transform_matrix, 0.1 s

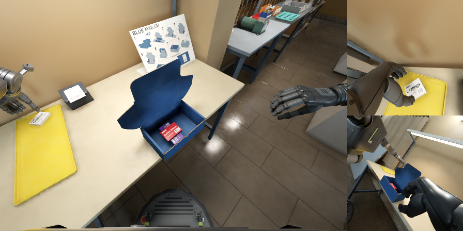R 378 -358 982, -1 57 -82, 8 82 57, 24, tips 15 27 125, 21 66 125, 4 66 126, -13 67 122, -27 69 109. L 505 682 861, 0 0 -100, -13 -99 0, 64, tips 15 -7 124, 21 -87 126, 4 -86 125, -12 -87 122, -27 -85 110. Base. Head 0 49. Camera 105 0 1337, 60 0 -80, 0 -100 0
right matrix: -0.996 0.084 -0.008 0.378 0.065 0.820 0.569 -0.358 0.054 0.567 -0.822 0.982; gripper: 0.024; thumb: 0.015 0.027 0.125; index: 0.021 0.066 0.125; middle: 0.004 0.066 0.126; ring: -0.013 0.067 0.122; little: -0.027 0.069 0.109
left matrix: 0.992 -0.126 -0.004 0.505 -0.126 -0.992 -0.002 0.682 -0.003 0.002 -1.000 0.861; gripper: 0.064; thumb: 0.015 -0.007 0.124; index: 0.021 -0.087 0.126; middle: 0.004 -0.086 0.125; ring: -0.012 -0.087 0.122; little: -0.027 -0.085 0.110
base: 0.000 0.000 0.000
head: 0.001 0.851

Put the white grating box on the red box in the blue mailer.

right matrix: -0.996 0.084 -0.008 0.378 0.065 0.819 0.570 -0.358 0.054 0.568 -0.822 0.982; index: 0.021 0.066 0.126
left matrix: 0.992 -0.127 -0.004 0.501 -0.127 -0.992 -0.001 0.683 -0.004 0.002 -1.000 0.832; gripper: 0.065; middle: 0.004 -0.087 0.125; ring: -0.012 -0.088 0.122; little: -0.027 -0.089 0.109
